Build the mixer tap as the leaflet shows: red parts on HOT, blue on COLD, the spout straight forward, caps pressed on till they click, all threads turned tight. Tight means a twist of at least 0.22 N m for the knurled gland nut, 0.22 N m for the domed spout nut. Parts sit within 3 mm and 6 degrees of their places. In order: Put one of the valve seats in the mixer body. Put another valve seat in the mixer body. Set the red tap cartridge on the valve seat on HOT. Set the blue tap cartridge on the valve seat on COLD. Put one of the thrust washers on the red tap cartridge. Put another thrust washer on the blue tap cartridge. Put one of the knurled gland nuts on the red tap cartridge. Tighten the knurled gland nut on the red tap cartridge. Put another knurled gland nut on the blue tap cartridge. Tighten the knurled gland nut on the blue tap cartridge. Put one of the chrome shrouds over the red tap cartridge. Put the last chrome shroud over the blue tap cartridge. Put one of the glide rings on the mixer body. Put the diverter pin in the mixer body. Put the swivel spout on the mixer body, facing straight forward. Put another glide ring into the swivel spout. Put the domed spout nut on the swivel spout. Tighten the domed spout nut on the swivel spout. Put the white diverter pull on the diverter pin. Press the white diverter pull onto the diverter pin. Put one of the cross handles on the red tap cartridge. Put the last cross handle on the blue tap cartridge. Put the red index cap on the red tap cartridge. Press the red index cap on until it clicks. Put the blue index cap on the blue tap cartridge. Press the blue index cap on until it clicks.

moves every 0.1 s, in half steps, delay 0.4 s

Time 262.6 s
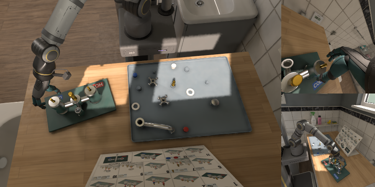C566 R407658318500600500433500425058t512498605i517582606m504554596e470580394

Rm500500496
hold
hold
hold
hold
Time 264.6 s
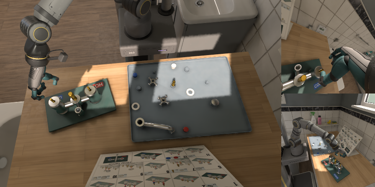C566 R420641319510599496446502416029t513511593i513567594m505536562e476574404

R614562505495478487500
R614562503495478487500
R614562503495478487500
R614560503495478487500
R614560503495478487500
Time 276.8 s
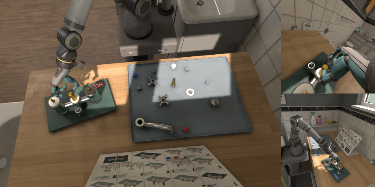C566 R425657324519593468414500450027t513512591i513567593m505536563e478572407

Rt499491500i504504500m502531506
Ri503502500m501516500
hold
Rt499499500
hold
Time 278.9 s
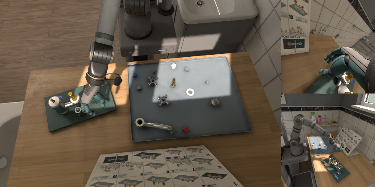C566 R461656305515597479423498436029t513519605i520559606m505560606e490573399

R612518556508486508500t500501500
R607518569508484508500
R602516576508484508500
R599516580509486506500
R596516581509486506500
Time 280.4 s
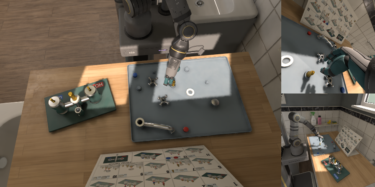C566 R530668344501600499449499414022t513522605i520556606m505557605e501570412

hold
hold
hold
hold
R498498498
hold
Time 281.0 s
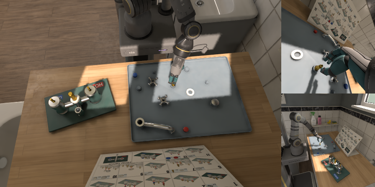C566 R533671345500600500451500413022t513522605i520556606m505557605e502570410

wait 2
R498508498
R501518496
R501530496
R500536498
R498536500
R498530500
R498518500
hold
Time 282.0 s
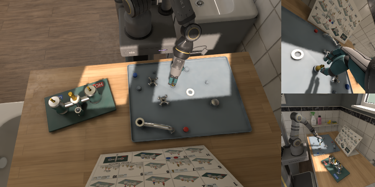C566 R533675345500600500451500413022t513522605i520556606m505557605e505571407

hold
Rt500503500i500496500m500497500
Rt500505500i500494500m500495500
Rt500506500i500494500m500495500
Rt500505500i500494500m500494500
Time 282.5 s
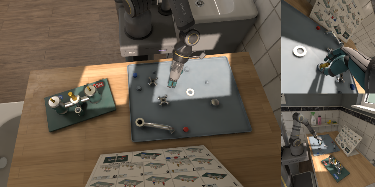C566 R533680345500600500451500413022t513522605i520556606m505557605e507572404

Rt500505500i500494500m501494500
Rt500505500i500494500m500494500
Rt500502499m500498499
Rt500506498i499497499m500498499
Rt501511496i498496497m500497497
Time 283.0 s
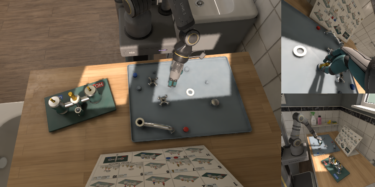C566 R533679345500600500451500413011t513528605i520550606m505551606e506572404

Ri499497498
Rt501509497i499496498
hold
Rm500496499
hold
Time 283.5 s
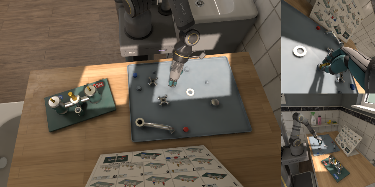C566 R533679345500600500451500413006t513529605i520547606m505548605e506572404

hold
R498490498
R498480498
R498470498
R497464497
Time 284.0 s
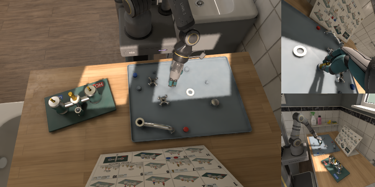C566 R533680345500600500451500413006t513530604i521547606m506549605e506572404

R485460486
R467460472
R442470448
R421480431
R408488418
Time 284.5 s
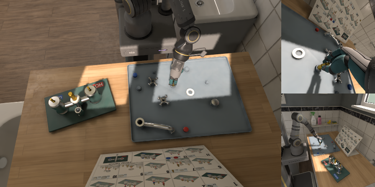C566 R533674345500600500451500413006t513530604i521547606m506549606e503571408

R401488412
R399490410
R399490410
R399490412
R399488412
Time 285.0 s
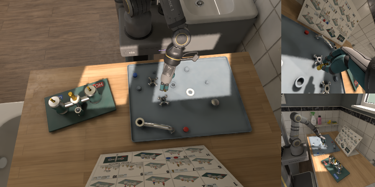C566 R518669332501600500451500413005t513530604i521547606m506549606e499570407

R396488417
R390488424
R383486439
R377486456t502508498m499495498
R372484475
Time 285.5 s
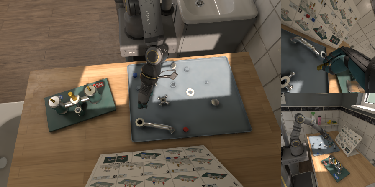C566 R495667312501600500451501413005t513530604i521547606m506549606e496573397

R370484493500500502500
R370484514
R373484529
R376484540
R380484543
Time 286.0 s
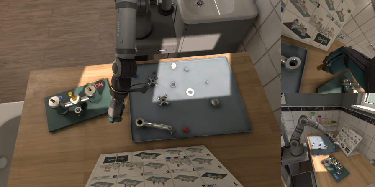C566 R468664301501600500451500413005t513530604i521547606m505548605e487576392

R390486541
R406490534
R433504524
R460516515
R482516506
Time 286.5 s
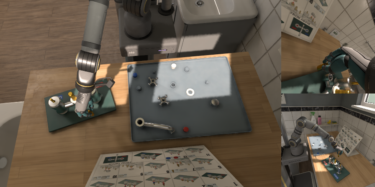C566 R440661308500600500450500413005t514530605i521547606m505548605e476576397

R493508503
hold
hold
hold
hold
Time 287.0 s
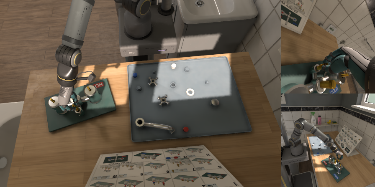C566 R429662313500600500451500413005t514530605i521547606m505548605e471577398

Rt500508497m500497498
hold
R502500500
hold
hold
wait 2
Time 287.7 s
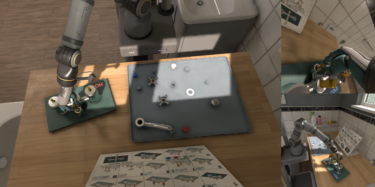C566 R429662313500600500450500413005t513530604i521547606m505548605e471577398

R500502498
R503504497
R503508497
R500512498
R500514500
R500514500
R500514500
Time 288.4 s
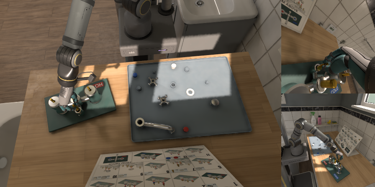C566 R429663313500600500450500413005t513530604i521547606m505548605e471577397

R500512500
R500512500
R500512500
R500514500
R500514500
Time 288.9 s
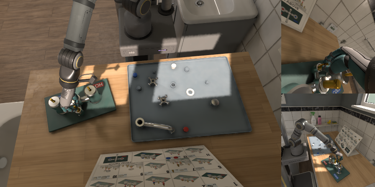C566 R429666313500600500451500413005t513530604i521547606m505548605e471578396

R500510500
R500498500
R500498498
hold
hold
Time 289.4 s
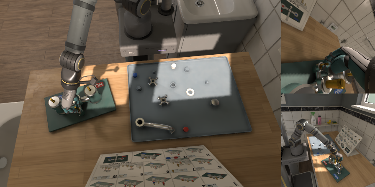C566 R429668313500600500450500413005t513530604i521547605m505548605e470579395

Rt500507498i498495498
hold
hold
hold
R500500500
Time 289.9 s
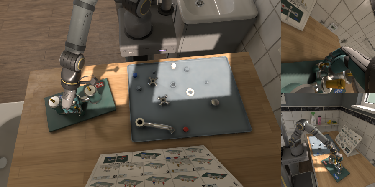C566 R429668313500600500450500413005t513530604i521547605m505548605e470579395

R500502500
R500506500
R500508500
R500510500
R500512500
R500512500
R500512500
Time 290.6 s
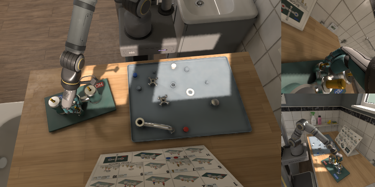C566 R429669313500600500450500413005t513530604i520547605m505548605e470579395

R500512500
R500500498
R498498500
hold
hold
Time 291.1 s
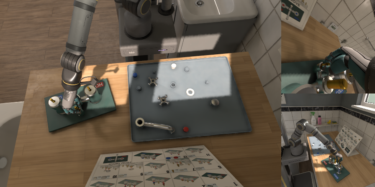C566 R429670313499600500451499413005t512530604i520546605m505548605e470579394

R500498500
hold
Rt500506498i500496499m500498499
Rt500502500i500499500m500499500
Rt500499500i500501500m500501500
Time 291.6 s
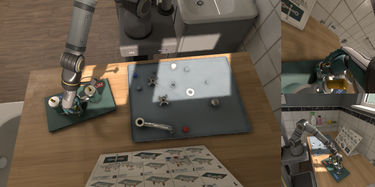C566 R429670313500600500450500413005t512530604i520547605m505548605e470579394

Rt500499500m500501500
Rt500498500i499502500m500502500
Rt500498500i500502500m500502500
R500500500t500495500i500507500m500505500
Ri500508500m500505500
